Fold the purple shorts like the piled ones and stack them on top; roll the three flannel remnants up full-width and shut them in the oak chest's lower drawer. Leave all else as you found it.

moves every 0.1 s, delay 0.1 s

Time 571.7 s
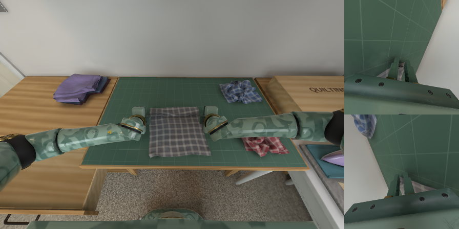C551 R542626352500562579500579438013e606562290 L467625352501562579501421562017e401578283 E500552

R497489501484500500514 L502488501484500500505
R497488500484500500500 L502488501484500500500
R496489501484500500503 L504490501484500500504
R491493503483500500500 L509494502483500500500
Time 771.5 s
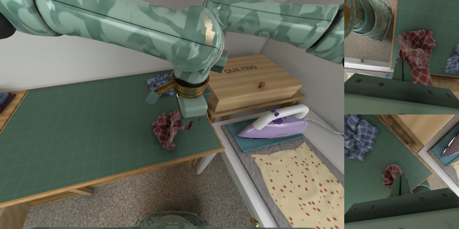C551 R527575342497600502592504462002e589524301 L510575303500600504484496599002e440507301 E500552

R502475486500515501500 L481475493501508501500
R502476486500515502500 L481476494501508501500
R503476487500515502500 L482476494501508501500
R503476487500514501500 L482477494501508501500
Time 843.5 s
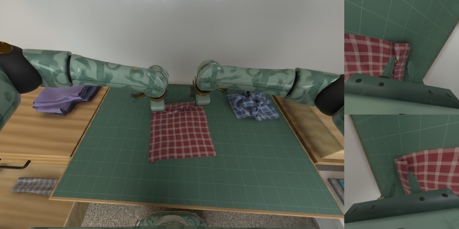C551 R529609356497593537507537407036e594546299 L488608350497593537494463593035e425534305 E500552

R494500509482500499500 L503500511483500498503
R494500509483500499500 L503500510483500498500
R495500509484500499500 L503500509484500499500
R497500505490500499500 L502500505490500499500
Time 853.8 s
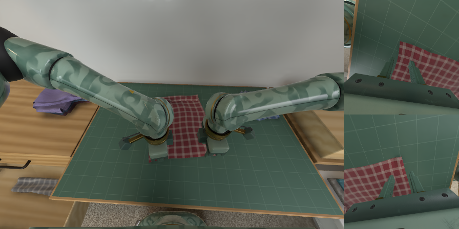C551 R533612297500600500504500400040e604539295 L491612295500600500484500599041e426527305 E500552

R498514501500499500500 L497513500
R499512501 L498511500
R499510500 L499509500
R500509500 L500509499
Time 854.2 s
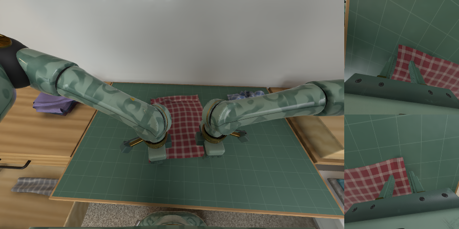C551 R532618297500600500505500400040e602543295 L491617295500600500484500599041e426531305 E500552

R500508499 L500508499
R500505499
L500501500
R500500500
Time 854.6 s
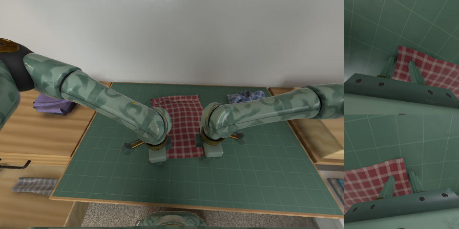C551 R532621297500600500505500400040e602545295 L491620295500600500484500599040e426533306 E500552

hold
hold
R500501500
hold
hold
R500501500500499500492 L500501500500500500492
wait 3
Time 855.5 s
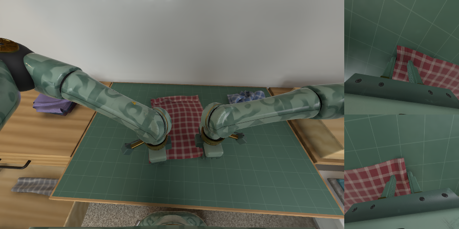C551 R532621298500600500506500400032e602545295 L491620295500600501484499599033e426533306 E500552

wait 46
R500501499500500500490 L500501499499500500490
R500501499500500500490 L500501499499500500490
L500501499499500500490
hold
R500501499499500500490 L500501498500500500493
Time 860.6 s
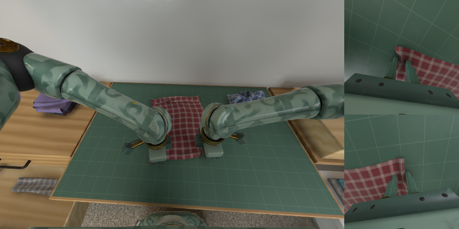C551 R532621298500600501506501400022e602545295 L491620295500600500484499599021e426533306 E500552

R500501499499500500490
hold
R500501499500500500504
R500501499500500500496 L500501499499500500494
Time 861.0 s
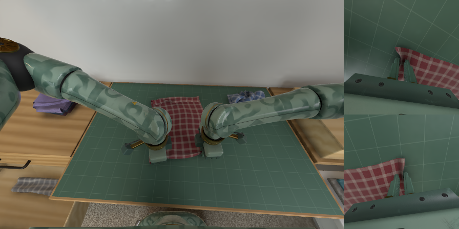C551 R532621298500600500506500400013e602545295 L491620295500600501484499599014e427533306 E500552

hold
L500501499499500500503
hold
hold
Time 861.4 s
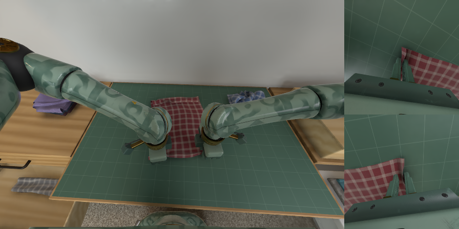C551 R532621298500600500506500400017e602545295 L491620295500600500484500599008e427533306 E500552

L500501499500500500497
hold
hold
L500501500500501500507
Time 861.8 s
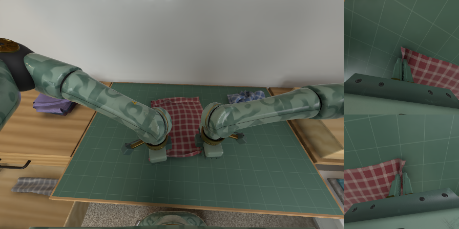C551 R532621298500600500506500400007e602545295 L491620295500600500484500599003e427533306 E500552

hold
hold
hold
R500501499500500500495 L500501500500500500491
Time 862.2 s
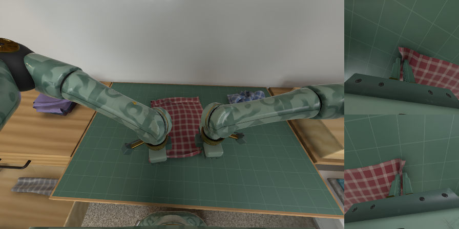C551 R532621298500600501506501400007e602545295 L491620295500600500484500599009e427533306 E500552

hold
hold
hold
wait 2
R499485501499501500500 L499485503500502500500
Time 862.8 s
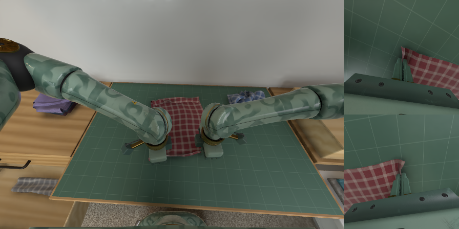C551 R532621298500600501506501400002e602545295 L491620295500600500484500599002e427533306 E500552

R498469502 L499469505500505500500
R498459503500502500500 L498460506500506500500
R498459503 L498460506500506500500
R498459503500501500500 L499460507500507500500
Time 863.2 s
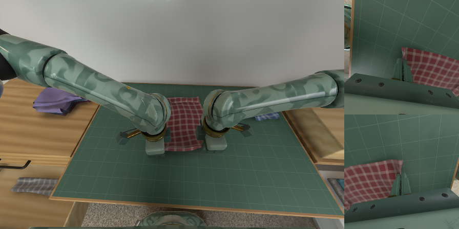C551 R531608299500600501504501400002e602538296 L490608297500600501491499600002e424526305 E500552

R498460503500501500500 L499460506500506500500
R497459501501501500500 L498459503501504500500
R497459498502501500500 L498459500502502500500
R497458497503501500500 L498459499503501500500
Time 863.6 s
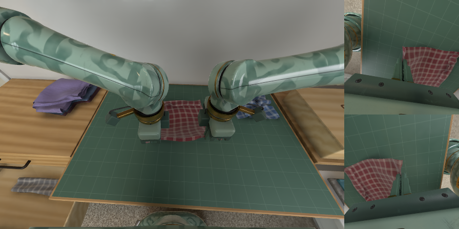C551 R530591300500600502502502400002e602525294 L489590299500600502498498600002e421514301 E500552

R498458497503501500500 L497459498504501501500
R498459497504501500500 L498459498504501501500
R497459497504501500500 L498458499503500500500
R497458498503500500500 L498458499503500500500
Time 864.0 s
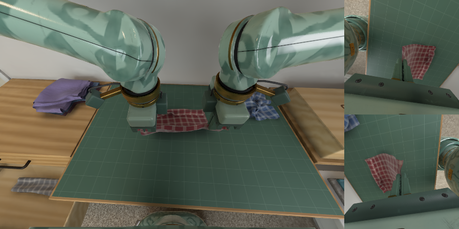C551 R530574299500600507501507400002e602512291 L488573298500600507499493600002e418502295 E500552

R497458497503500500500 L497458498504501500500
R497457493505500500500 L497457495506501500500
R496456489507501500500 L496456491507500500500
R495454487508501500500 L495455488508500501500
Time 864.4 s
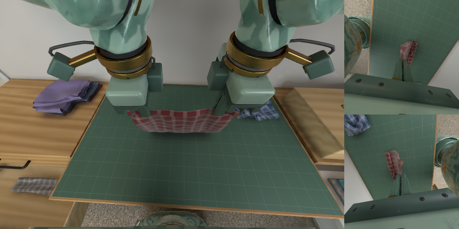C551 R528556297500599514501514401002e601500285 L487555297501599514500486599002e415492287 E500552

R495454487508500500500 L495454488508500501500
R495454487508500500500 L496454488508500500500
R496458488507500500500 L496458489507500500500e495487481
R497474493505500500500 L497474493e497496492
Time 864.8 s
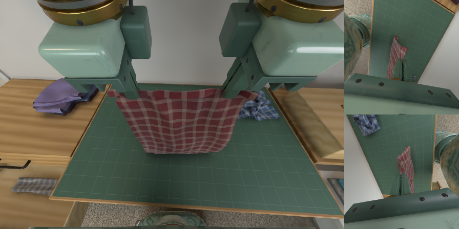C551 R526536292500597525500525403002e599487276 L485536292500597525500475597002e413481275 E500552

R499491498 L499491498e500500499
L501499501500500500500
hold
R500499499 L500500499
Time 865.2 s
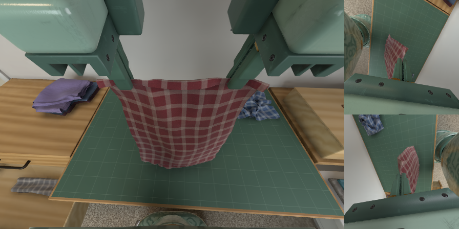C551 R526532291499596528500528404002e599483272 L485531291500596527500473596002e412479273 E500552

hold
hold
hold
hold
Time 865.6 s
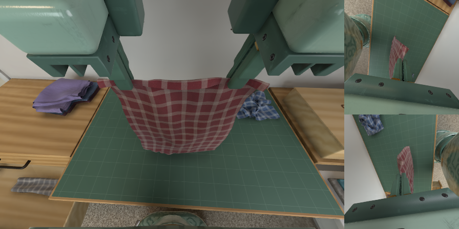C551 R526532291500596528500528404002e599483272 L485531291500596527500473596002e412480273 E500552

hold
hold
hold
hold
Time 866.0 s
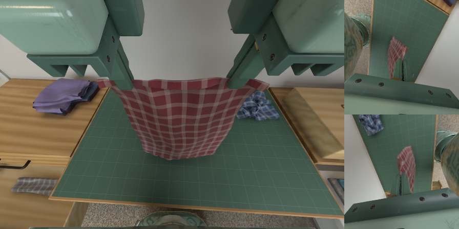C551 R526532291499596528500528404002e599483272 L485531291500596527500473596002e412480273 E500552

hold
hold
hold
hold
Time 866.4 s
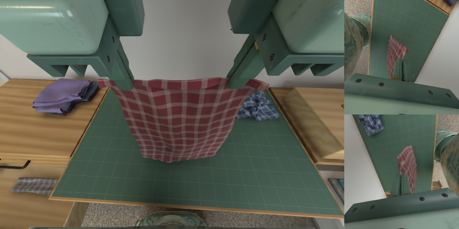C551 R526532291499596528500528404002e599483272 L485531291500596527500473596002e412480273 E500552

hold
hold
hold
hold
